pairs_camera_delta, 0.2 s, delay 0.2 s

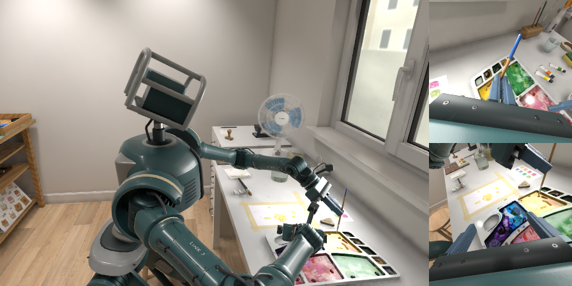R 274 287 901, 20 22 95, 97 11 -23, 110. L 431 236 969, 65 72 -23, -57 27 -78, 4. Base. Camera 675, 2 -94 -34

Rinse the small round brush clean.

L: position x=-2 y=-58 z=-12 rotation rx=+0.1 ry=+0.1 rz=+0.0 grip=-4 | base forward=+0 left=+0 turn_left=+0.0
